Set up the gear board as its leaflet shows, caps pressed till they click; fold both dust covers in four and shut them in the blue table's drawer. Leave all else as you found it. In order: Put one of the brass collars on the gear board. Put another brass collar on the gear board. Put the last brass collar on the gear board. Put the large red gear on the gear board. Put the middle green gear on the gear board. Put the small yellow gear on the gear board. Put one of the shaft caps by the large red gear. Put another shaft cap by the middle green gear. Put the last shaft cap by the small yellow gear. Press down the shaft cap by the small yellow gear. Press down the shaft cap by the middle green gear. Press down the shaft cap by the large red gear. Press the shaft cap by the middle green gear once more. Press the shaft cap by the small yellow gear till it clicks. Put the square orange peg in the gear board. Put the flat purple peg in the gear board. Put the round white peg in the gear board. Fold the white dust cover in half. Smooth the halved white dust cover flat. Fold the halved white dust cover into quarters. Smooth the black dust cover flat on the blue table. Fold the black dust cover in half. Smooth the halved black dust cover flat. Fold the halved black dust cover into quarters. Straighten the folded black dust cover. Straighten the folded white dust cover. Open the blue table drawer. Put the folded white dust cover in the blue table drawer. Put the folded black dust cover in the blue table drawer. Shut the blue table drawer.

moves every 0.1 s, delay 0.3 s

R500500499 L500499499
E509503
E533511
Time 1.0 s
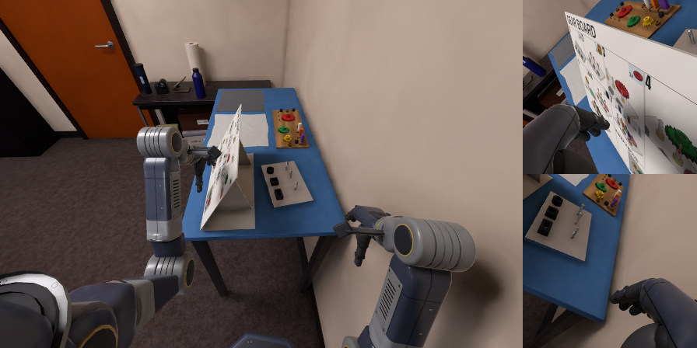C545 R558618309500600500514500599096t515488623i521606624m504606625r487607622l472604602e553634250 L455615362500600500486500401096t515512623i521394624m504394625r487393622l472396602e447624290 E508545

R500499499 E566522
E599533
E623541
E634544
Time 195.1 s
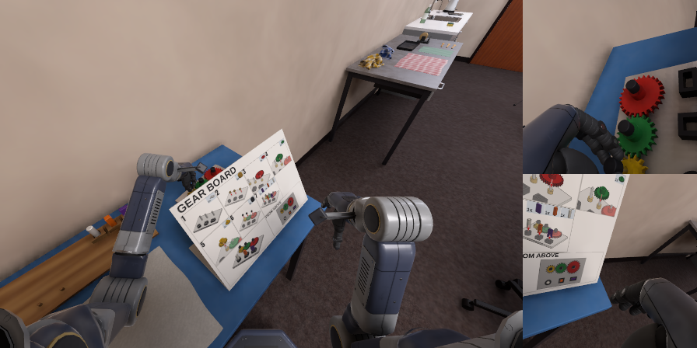C546 R545617317500600500500500600096t515488623i521606624m504606625r487607622l472604602e549634258 L435640368500600500508500400011t514466624i524442625m506438625r490457556l478458551e424624274 E500546

L501500499500500501500e497498501
L501502499499500501500
L501503499
L501503499
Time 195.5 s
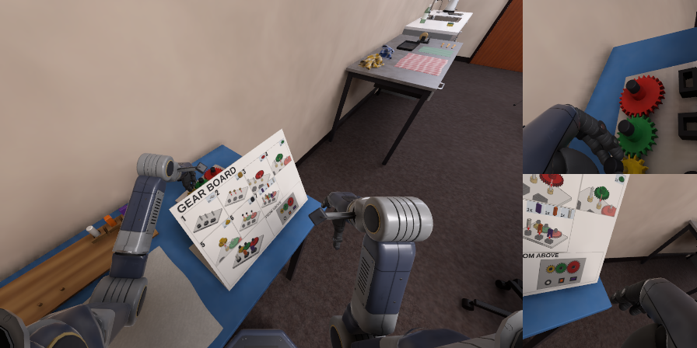C546 R545617317500600500500500600096t515488623i521606624m504606625r487607622l472604602e549634258 L435640368499600500508500400011t515466625i524442625m506438625r490457556l478458551e423624274 E500546

L500503499
L500503499
L500503499
L501502499
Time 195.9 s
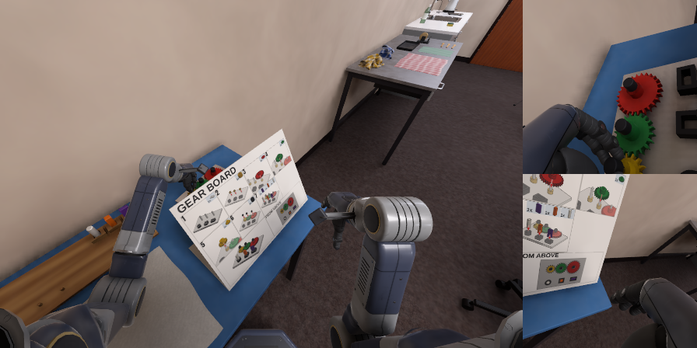C546 R545617317500600500500500600096t515488623i521606624m504606625r487607622l472604602e549634258 L435641368499600499508499400011t514466625i524442625m506438625r490457556l478458551e423624274 E500546

L501501499
hold
L500500499
hold
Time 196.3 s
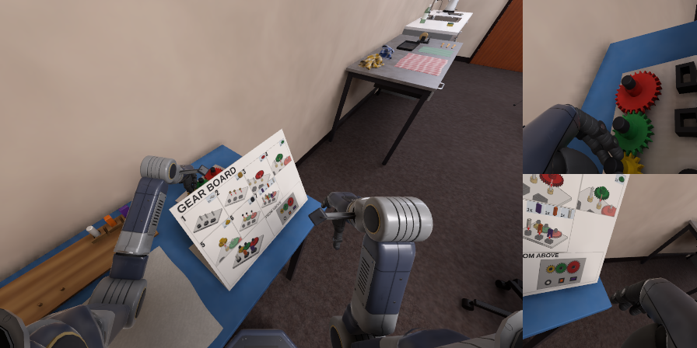C546 R545617317500600500500500600096t515488623i521606624m504606625r487607622l472604602e549634258 L435643368499600499508499400011t514466625i524442625m506438625r490457556l478458551e424624273 E500546

hold
L500500499t501487496i499504499m500508497
L500501499t502480493i498508497m499511495r500500501
L500502499t502478492i498509497m499512495
L500503499
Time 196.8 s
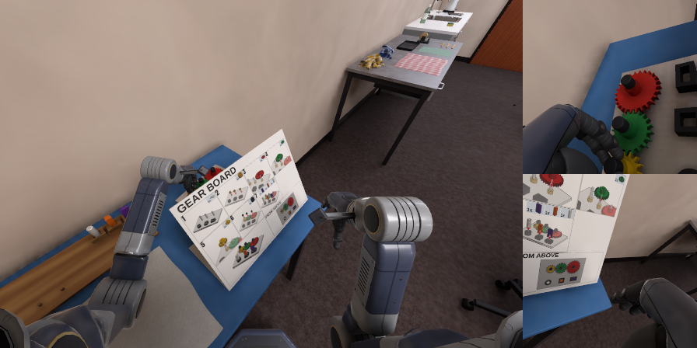C546 R545617317500600500500500600096t515488623i521606624m504606625r487607622l472604602e549634258 L435643368499600499508499400011t514466625i524442625m506438625r490457556l478458551e424624273 E500546

L500504499t502477491m500513494r500499500
L500506499t502474489i498510496m500514493
L500507499t503472488i498511496m499515493
L500508499t503470487i498512495m499516493r500500499
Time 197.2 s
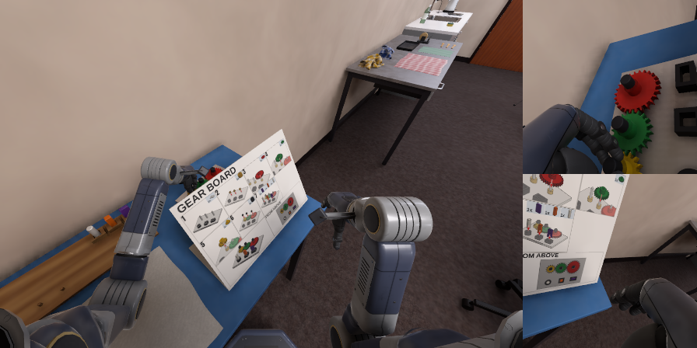C546 R545617317500600500500500600096t515488623i521606624m504606625r487607622l472604602e549634258 L435643368499600499508499400009t515465624i524443625m506439625r490457556l478458551e424625273 E500546

hold
Lt503470486i498510496
hold
hold
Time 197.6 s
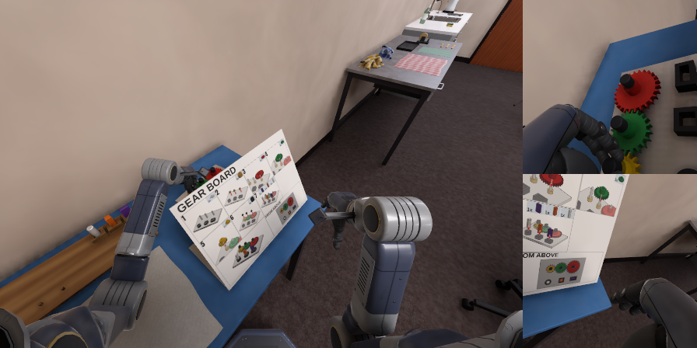C546 R545617318500600500500500600096t515488623i521606624m504606625r487607622l472604602e549634259 L435644369499600500508500400008t515465624i524445624m506440624r490457556l478458551e424625273 E500546

L500504499
L500502499t501474489i498507498m499513495
L500500499t501476491i498506498m499512495
L500498499t500478492i498505498m499511496
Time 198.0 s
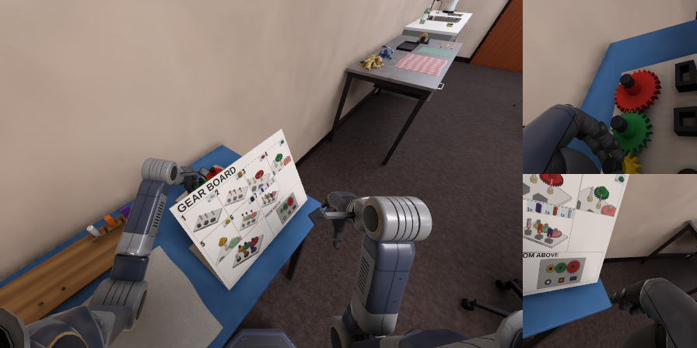C546 R545617318500600500500500600096t515488623i521606624m504606625r487607622l472604602e549634259 L435644369499600500508500400008t515465624i524445624m507439624r490457556l478458551e424625273 E500546

L500497499t500480492
L500496499t500481493i498505498m500511495
L500496499t500487496i499503499m500509496
L500495499t500486495
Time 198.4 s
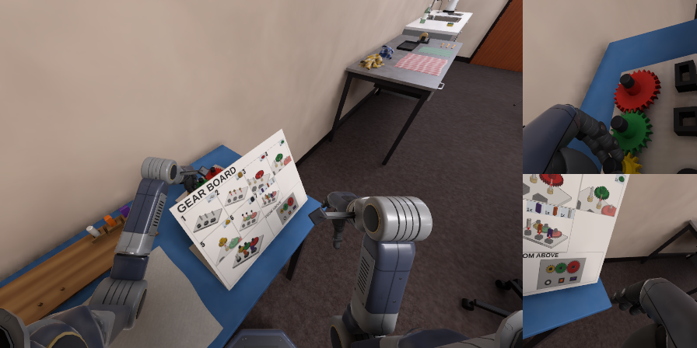C546 R545617317500600500500500600096t515488623i521606624m504606625r487607622l472604602e549634258 L435643368499600499508499400009t515465624i524443625m506439625r490457556l478458551e424624273 E500546

Lt500484494i499505498m500510496
Lt500482494i499506498
hold
Lt500483494
Lt500487496i499504499m499508497
L501497499t500496499i499501500m500503499
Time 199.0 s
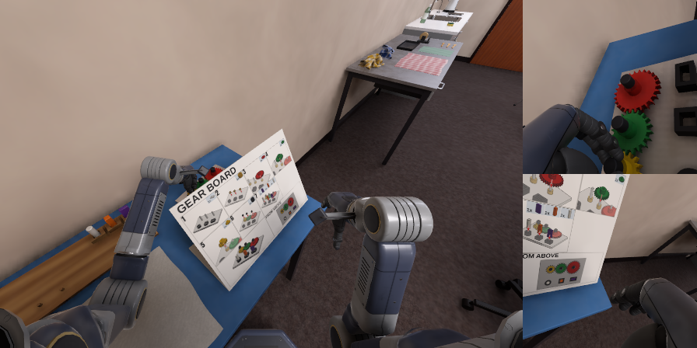C546 R545617317500600500500500600096t515488623i521606624m504606625r487607622l472604602e549634258 L435643368499600499508499400011t515466625i524442626m507438626r490457556l478458551e424624273 E500546

L501498499t500501500i500499500m500499500
Lt500502500i500498500m500498500
Lt500503500i500497500m500497500
L500500499t500503500i500496500m500496500
Lt500511499i500489499m500490499r500502504l500501504
Li500490500m500493500r500501504l500501503
Lt500507500m500496500r500502506l501502506
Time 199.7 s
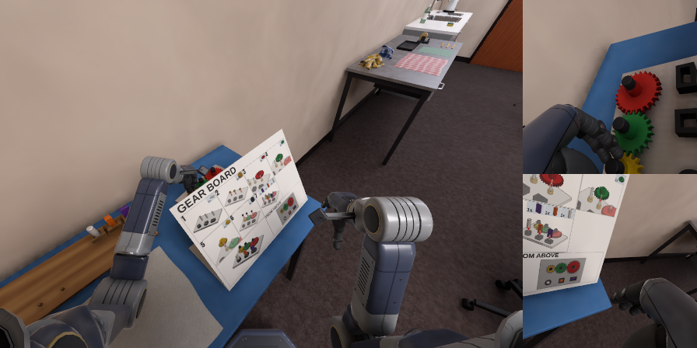C546 R545617317500600500500500600096t515488623i521606624m504606625r487607622l472604602e549634258 L435643368499600499508499400018t515469625i524439626m507434626r490457556l478458551e424624273 E500546

Lr500500504l500500503
Li500499500r500500503l500500503
Lr500500502
Lt501499500r500500502
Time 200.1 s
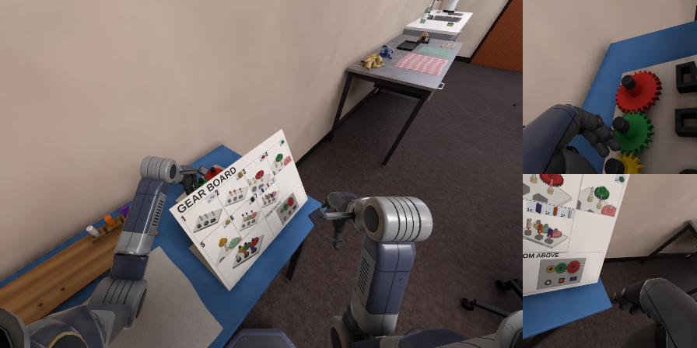C546 R545617317500600500500500600096t515488623i521606624m504606625r487607622l472604602e549634258 L435643368499600499508499400036t514479625i524429625m507427626r490459562l478460557e424624273 E500546

Ll501500501
L501500499r500500502
Lr500501501
Lr500501501l500501501
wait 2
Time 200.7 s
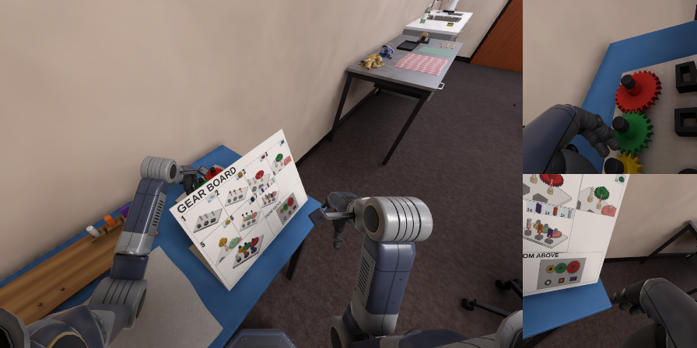C546 R545617317500600500500500600096t515488623i521606624m504606625r487607622l472604602e549634258 L435643368499600499508499400036t515478625i524428625m507427626r490459565l479460559e424624273 E500546

L500493499t500498500i500501500m499502500
L499486497
L493479490500499500500i500501500
L484477483500497500500
L472483478501494498500
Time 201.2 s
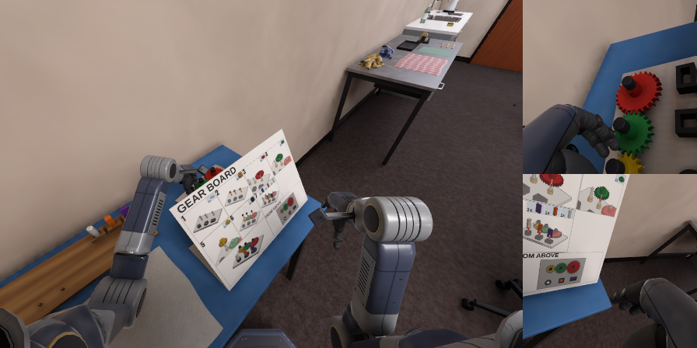C546 R545617317500600500500500600096t515488623i521606624m504606625r487607622l472604602e549634258 L435640368499600499508499400033t515477625i524429625m506429626r490460566l479461559e424624274 E500546

L464491476501490496500
L460496476501487496500
L460497478501486496500e496505484
L460498479501485495500e495504486
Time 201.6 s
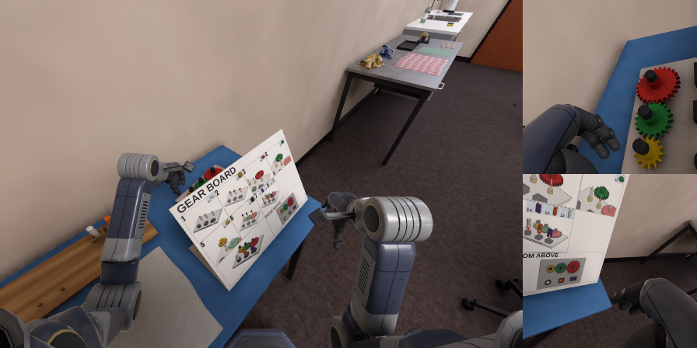C546 R545617317500600500500500600096t515488623i521606624m504606625r487607622l472604602e549634258 L424633359502600500518500402032t515477625i524429625m506429626r490460566l479461559e422625269 E500546

L460498480501485495500
L462499480502485496500
L465499481502485497500
L468500482502485497500
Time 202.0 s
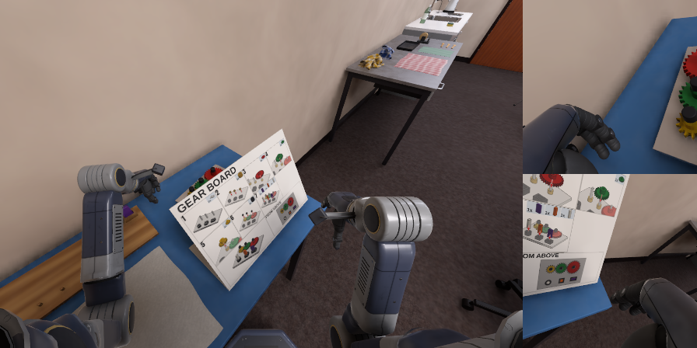C546 R545617317500600500500500600096t515488623i521606624m504606625r487607622l472604602e549634258 L406632350509600503539500408032t515477625i524429625m506429626r490460566l479461559e421628263 E500546

L470500483502485497500
L470501483502485497500
L468501484502485498500
L465503485502488498500
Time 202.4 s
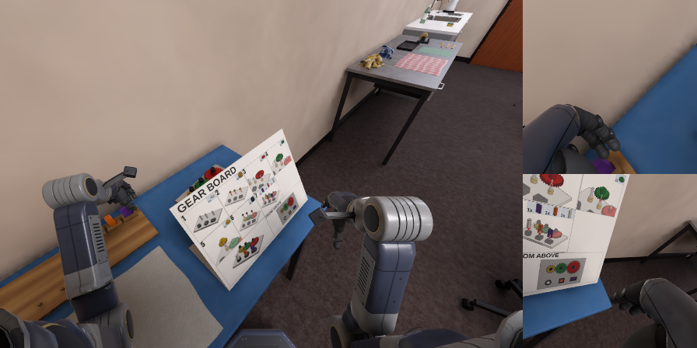C546 R545617317500600500500500600096t515488623i521606624m504606625r487607622l472604602e549634258 L391633343513599509559500419032t515477625i524429625m506429626r490460566l479461559e422629259 E500546

L466505487502492499500
L475508492501495500500
L486509497500498500500
L495505499
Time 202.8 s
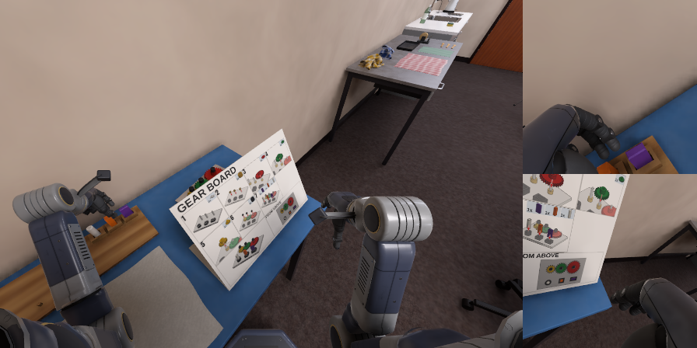C546 R545617317500600500500500600096t515488623i521606624m504606625r487607622l472604602e549634258 L377634337514598515573500431032t515477625i524429625m506429626r490460566l479461559e421629257 E500546

L500501499
hold
hold
hold
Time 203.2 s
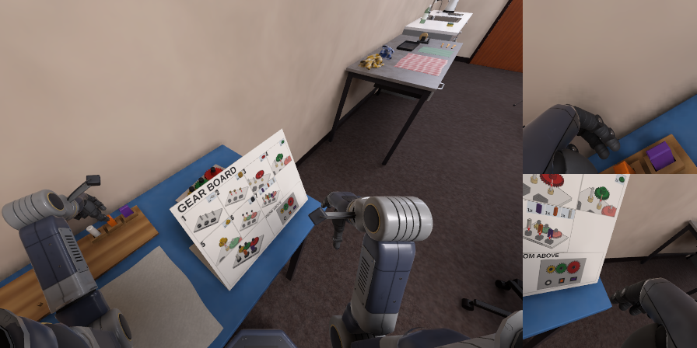C546 R545617317500600500500500600096t515488623i521606624m504606625r487607622l472604602e549634258 L373637336514598515574500433032t515477625i524429625m506429626r490460566l479461559e421629256 E500546

hold
hold
hold
L501498499
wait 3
L500501500
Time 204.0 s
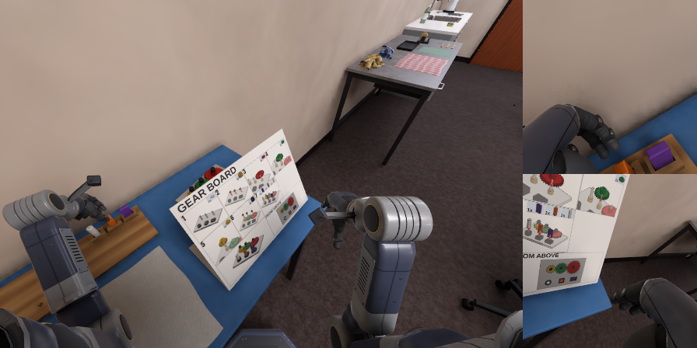C546 R545617317500600500500500600096t515488623i521606624m504606625r487607622l472604602e549634258 L373637336514598515574500432032t515477625i524429625m506429626r490460566l479461559e421629256 E500546

L500503501
L500507502
L499511502501501500500
L499513500
L500513499
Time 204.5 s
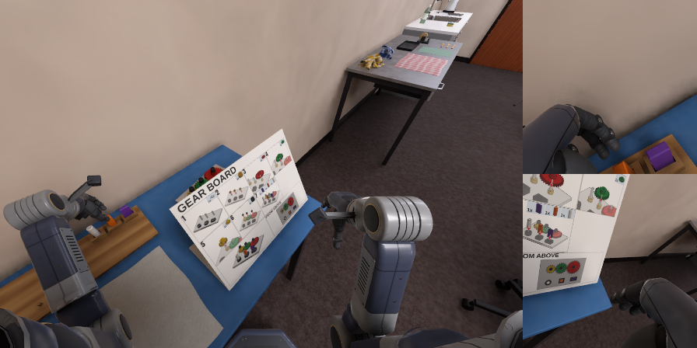C546 R545617317500600500500500600096t515488623i521606624m504606625r487607622l472604602e549634258 L373638337514598515574500433032t515477625i524429625m506429626r490460566l479461559e421630256 E500546

L501509499
L501505499
hold
hold
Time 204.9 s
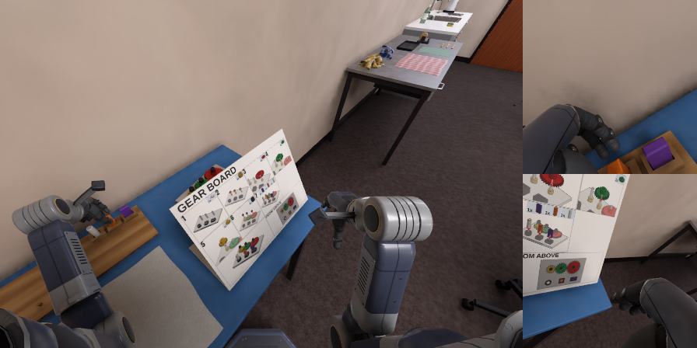C546 R545617317500600500500500600096t515488623i521606624m504606625r487607622l472604602e549634258 L372644337514598515573500432032t515477625i524429625m506429626r490460566l479461559e423631255 E500546

hold
Lt500494500i500505500m500506500
hold
Lt500494500i500505500m500506500
Lt500495500i500505500m500506500
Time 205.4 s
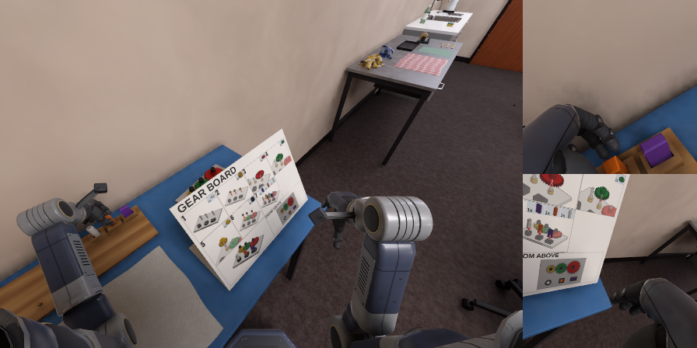C546 R545617317500600500500500600096t515488623i521606624m504606625r487607622l472604602e549634258 L372645337514598516573500432032t515476625i524430625m506430626r490460566l479461559e424631254 E500546

Lt500495500i500505500m500506500
Lt500495500i500505500m500506500
Lt499499499i500506500m500501499
Lt500495498i499502499m500503498
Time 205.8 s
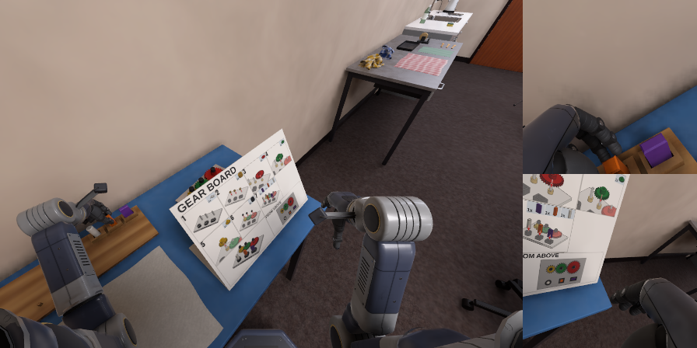C546 R545617317500600500500500600096t515488623i521606624m504606625r487607622l472604602e549634258 L372645337514598516573500432016t515469625i524437625m506438626r490460566l479461559e424631254 E500546

Lt501488496i499503498m500505497r500500498l500500499
Lt502483495i499504498m500507497r500500497l501500497
Lt502483495i499506498r500500497
Lt501485495i499507498m500508497r500500497l501499497
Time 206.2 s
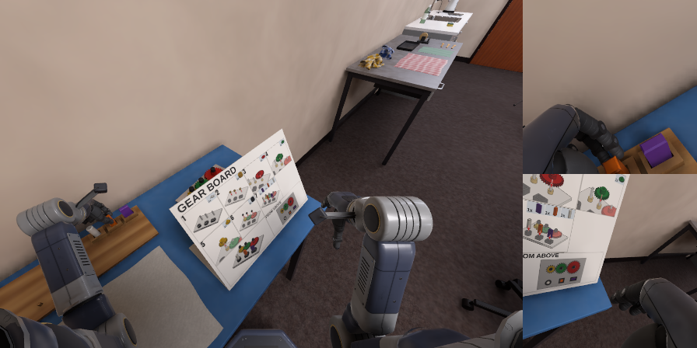C546 R545617317500600500500500600096t515488623i521606624m504606625r487607622l472604602e549634258 L372645337514598516573500432013t515468625i524439626m506440625r490460566l479461559e424631254 E500546

Lr500500497
Lr500500497l500500498
Lr500500497l500500498
L501496499
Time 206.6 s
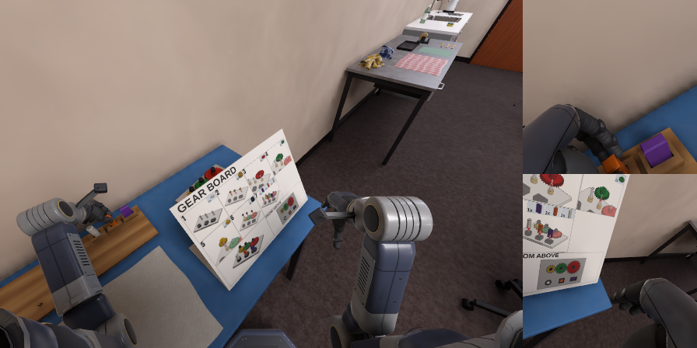C546 R545617317500600500500500600096t515488623i521606624m504606625r487607622l472604602e549634258 L372645337514598516573500432012t516466624i524439625m506440625r490460562l479460556e424631254 E500546

L501491499r500499497l500499498
L504484498e493497501
L510476495
L518477494500502500500r499499499l500499499
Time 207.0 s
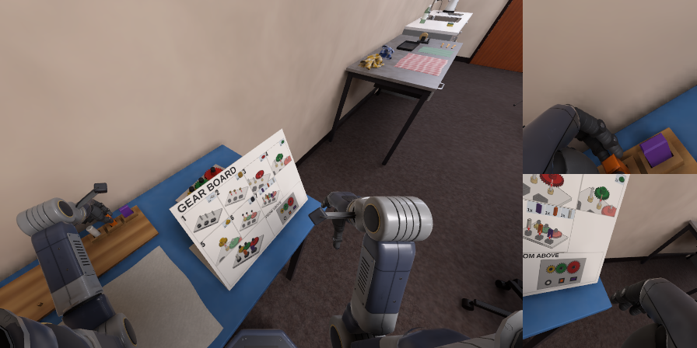C546 R545617317500600500500500600096t515488623i521606624m504606625r487607622l472604602e549634258 L372644337514598516573500432012t516466624i524439625m507440626r491460559l479460553e423631255 E500546

L528487495500507500500
L530495497500512499500
L525497499500515499500r500498499
L519498501500516500500
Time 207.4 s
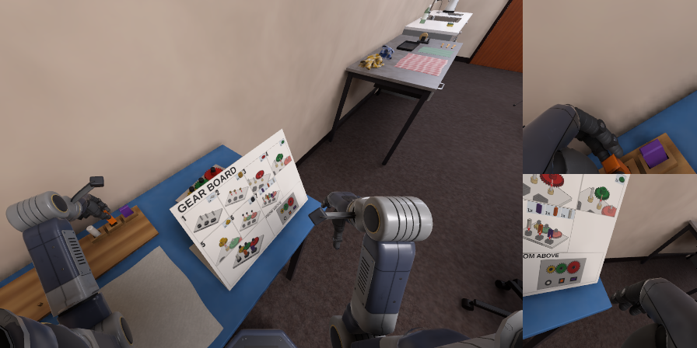C546 R545617317500600500500500600096t515488623i521606624m504606625r487607622l472604602e549634258 L378636336514598515571501430012t516466624i524439625m507440626r490459557l478459552e423631254 E500546

L517498503500517500500
L516498504500517500500
L515499504500516500500
L515499504500516500500
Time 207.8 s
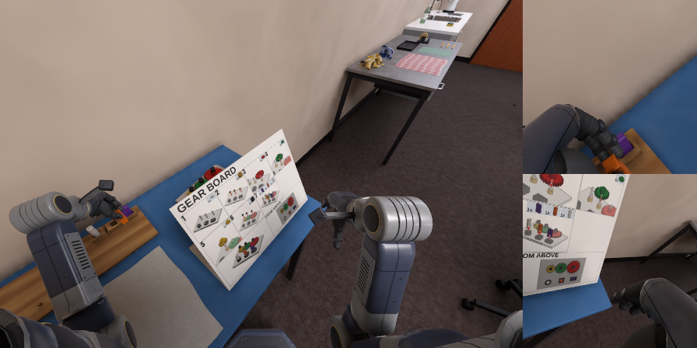C546 R545617317500600500500500600096t515488623i521606624m504606625r487607622l472604602e549634258 L388635336517598512554500416012t516466624i524439625m507440626r490457556l478458551e424631254 E500546

L515498504500516500500
L515498505500516500500
L515499505500516499500
L517499506500517499500
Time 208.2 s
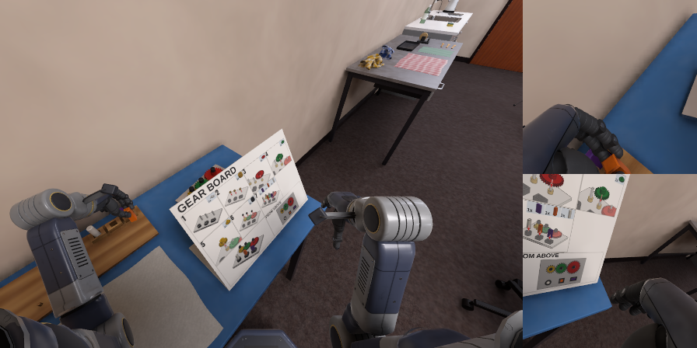C546 R545617317500600500500500600096t515488623i521606624m504606625r487607622l472604602e549634258 L395635338519598507531500405011t516466624i524439625m507440626r490457556l478458551e421630255 E500546

L518499507500517500500
L521499507500516500500
L523499507500516500500
L525500508500516500500e494495507
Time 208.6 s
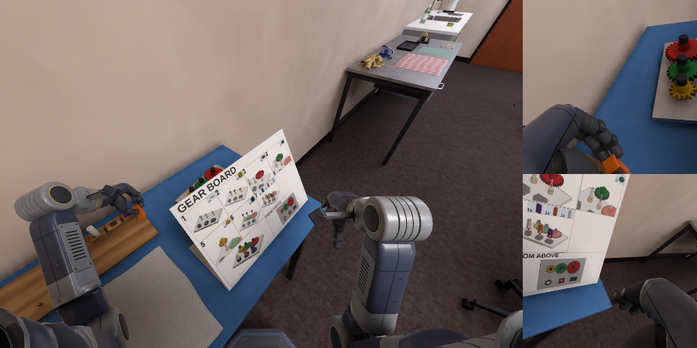C546 R545617317500600500500500600096t515488623i521606624m504606625r487607622l472604602e549634258 L402634341521598501506500400011t516466624i524439625m507440626r490457556l478458551e419628258 E500546

L525499509501516500500
L526499510501516500500
L528499512500516500500
L530500514500516500500
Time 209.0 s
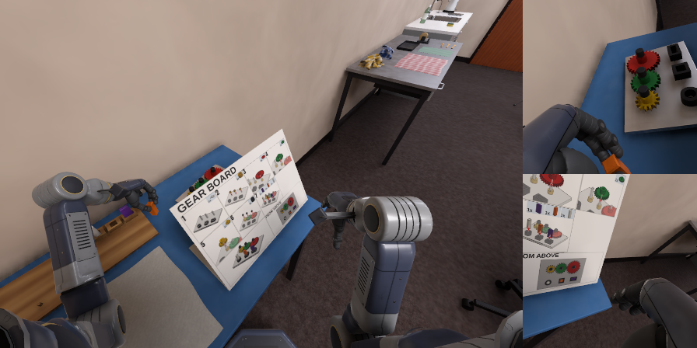C546 R545617317500600500500500600096t515488623i521606624m504606625r487607622l472604602e549634258 L412635344520598496482500402011t516466624i524439625m507440626r490457556l478458551e416626262 E500546

L532500516500515500500
L534500518500512500500
L534500519501507500500
L534500521501503499500
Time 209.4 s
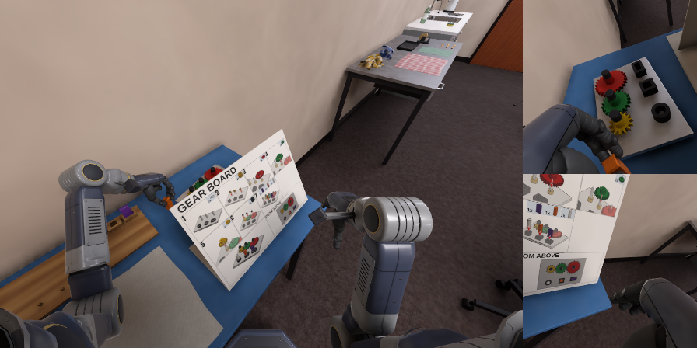C546 R545617317500600500500500600096t515488623i521606624m504606625r487607622l472604602e549634258 L424635350519598491458500409011t516466624i524439625m507440626r490457556l478458551e415623269 E500546

L533500522
L532500523
L531501523
L530501522
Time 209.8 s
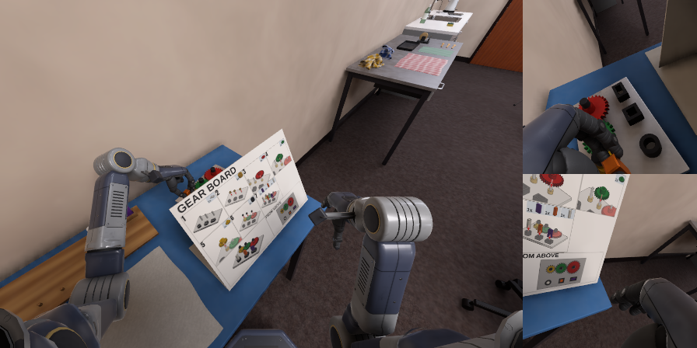C546 R545617317500600500500500600096t515488623i521606624m504606625r487607622l472604602e549634258 L439635360518598489449500414011t516466624i524439625m507440626r490457556l478458551e418620277 E500546

L530502520
L526502515
L518502509
L509502504
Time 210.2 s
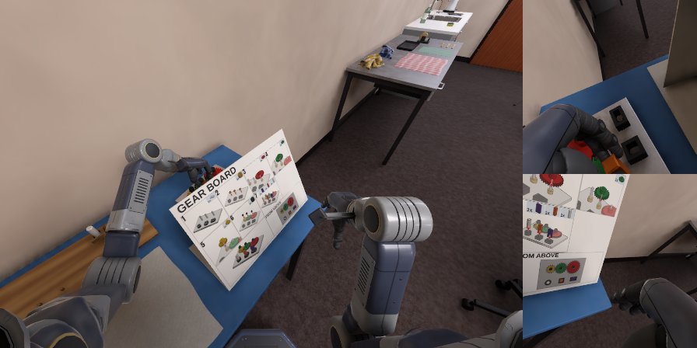C546 R545617317500600500500500600096t515488623i521606624m504606625r487607622l472604602e549634258 L452636370518598489449500414011t516466624i524439625m507440626r490457556l478458551e422616285 E500546

hold
hold
Lt501487496i498508497
L501499499
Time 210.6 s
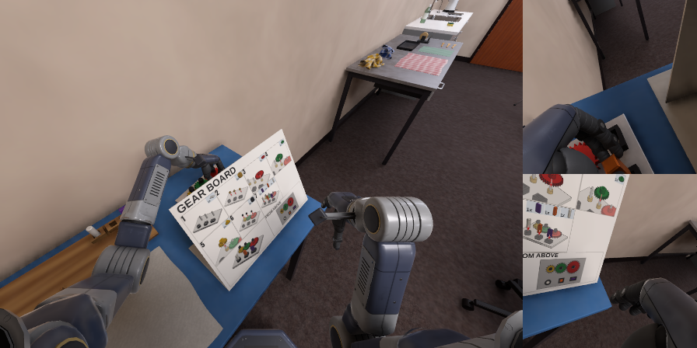C546 R545617317500600500500500600096t515488623i521606624m504606625r487607622l472604602e549634258 L459637374518598489449500414011t516466624i524439625m507440626r490457556l478458551e424615287 E500546

hold
L501500498501502501500t500488496i499506498m499507497
L500500498502504501500t500490498i499505499m499505498l500500499e496498500
L500501497503506500500
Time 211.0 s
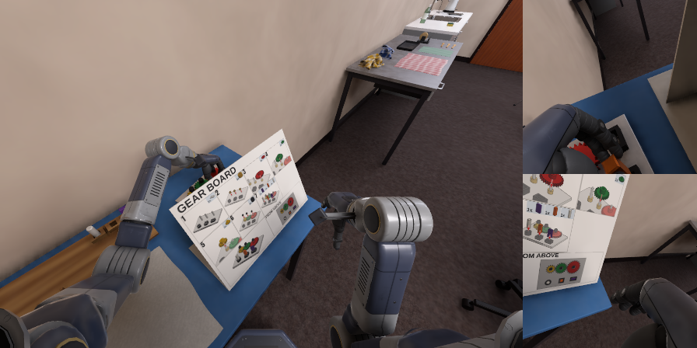C546 R545617317500600500500500600096t515488623i521606624m504606625r487607622l472604602e549634258 L459637374519598490450500414011t516467624i524439625m507441625r490457556l478458551e424615287 E500546

L500502497503507500500t500490497
L501502497503507500500
L501501497503506500500
L501501498503504500500
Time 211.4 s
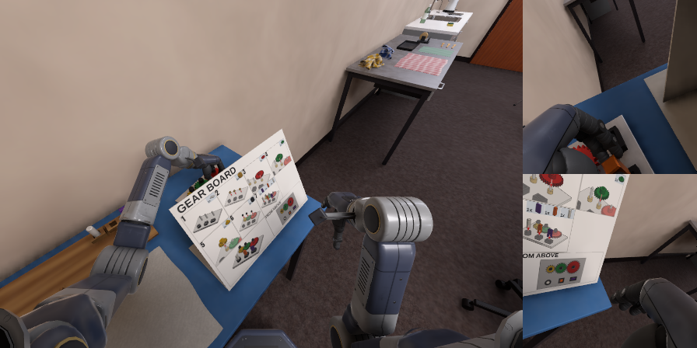C546 R545617317500600500500500600096t515488623i521606624m504606625r487607622l472604602e549634258 L459638373517598491444503417012t516467625i524439625m506441625r490457556l478458551e423615286 E500546

L501500498
L500499498500501500500
L500499499
hold
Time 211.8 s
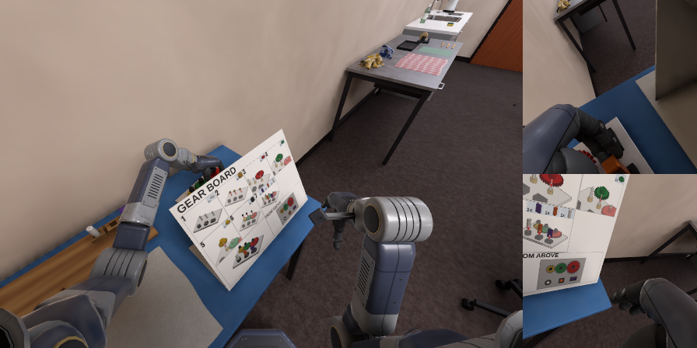C546 R545617317500600500500500600096t515488623i521606624m504606625r487607622l472604602e549634258 L459639373516598494438506422012t516467625i524439625m506441625r490457556l478459550e423616285 E500546

hold
hold
L501500499500501500500
L501501499t499490497
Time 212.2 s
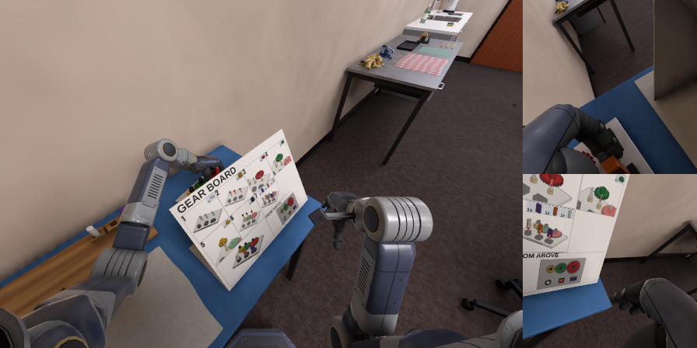C546 R545617317500600500500500600096t515488623i521606624m504606625r487607622l472604602e549634258 L459639373516598494437506423012t516467625i524439625m506441625r490457556l478459550e423616286 E500546

L501502499499502500500
L500502499
L500502499
L500503499
L500504499
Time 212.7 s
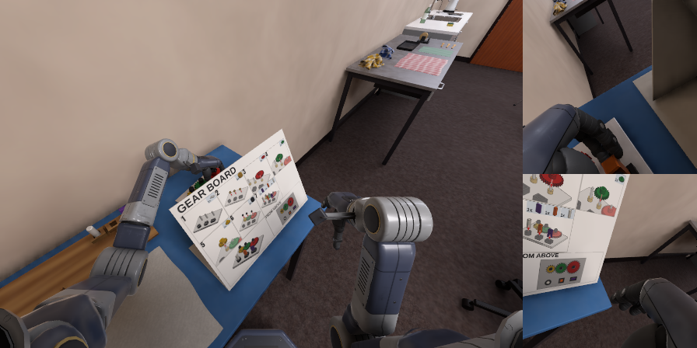C546 R545617317500600500500500600096t515488623i521606624m504606625r487607622l472604602e549634258 L459640373516598492435505424012t516467625i524439625m506441625r490457556l478459550e423615286 E500546

hold
L501501499
hold
hold
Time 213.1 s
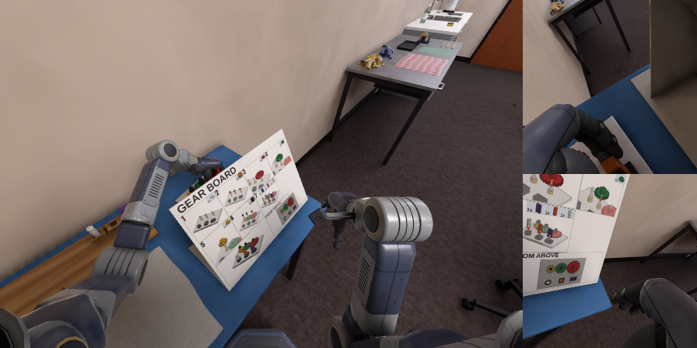C546 R545617317500600500500500600096t515488623i521606624m504606625r487607622l472604602e549634258 L459641373516598492435505424012t516467624i524439625m506441625r490457556l478459550e423615286 E500546

hold
L500501499
L500503499
L500504499
L500503499
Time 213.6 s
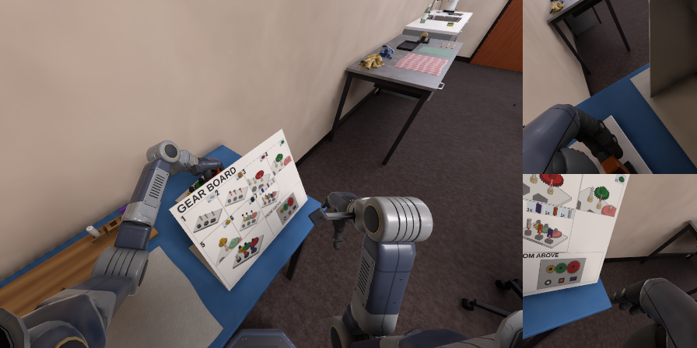C546 R545617317500600500500500600096t515488623i521606624m504606625r487607622l472604602e549634258 L459642373516598492435505424012t516467624i524439625m506441625r490457556l478459550e423616286 E500546

L500503499
L500504499
L500504499
L501504499
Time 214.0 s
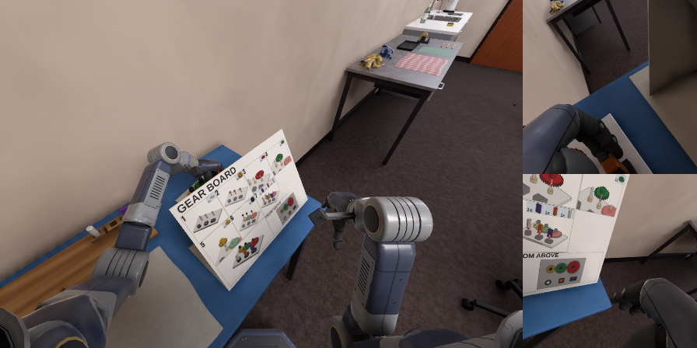C546 R545617317500600500500500600096t515488623i521606624m504606625r487607622l472604602e549634258 L459643373516598492435505424012t516467624i524439625m506441625r490457556l478459550e424616285 E500546

Lt499489497i499506498
L500504498500500500500t499487497m500506498
Lt499486496i499507498
hold
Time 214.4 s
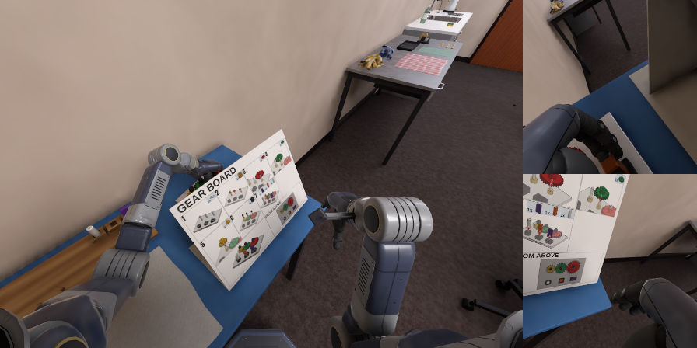C546 R545617317500600500500500600096t515488623i521606624m504606625r487607622l472604602e549634258 L459644373516598493435505424011t516467624i524440625m506441625r490457556l478459550e424616286 E500546

Lm500507497
L501501499
L501499499
L500497499
L500495499
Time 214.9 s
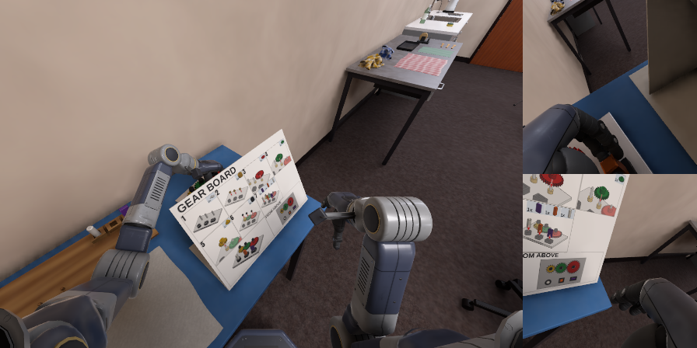C546 R545617317500600500500500600096t515488623i521606624m504606625r487607622l472604602e549634258 L459644373516598493435506424011t515466625i524441625m506441625r490457556l478459550e424616285 E500546

Lt499491497i499503499m500505498
hold
hold
Lm500506498
